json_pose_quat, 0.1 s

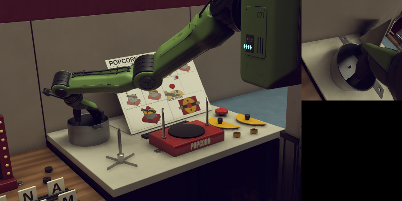R 403 -620 41, 0 0 -100, -79 -61 0, 96, tips 12 -7 122, 21 118 116, 4 112 119, -11 115 115. Base. Camera 653 713 528, -34 -90 -28, -93 37 -5
{"arm": {"position": [0.403, -0.620, 0.041], "rotation": [0.001, -0.897, 0.441, -0.001], "gripper": 0.096, "thumb": [0.012, -0.007, 0.122], "index": [0.021, 0.118, 0.116], "middle": [0.004, 0.112, 0.119], "ring": [-0.011, 0.115, 0.115]}, "base": [0.000, 0.000, 0.000]}

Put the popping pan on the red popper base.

{"arm": {"position": [0.403, -0.620, 0.049], "rotation": [0.001, -0.894, 0.449, -0.001], "thumb": [0.015, -0.025, 0.115], "index": [0.021, 0.120, 0.115], "middle": [0.004, 0.121, 0.116], "ring": [-0.013, 0.123, 0.111]}}
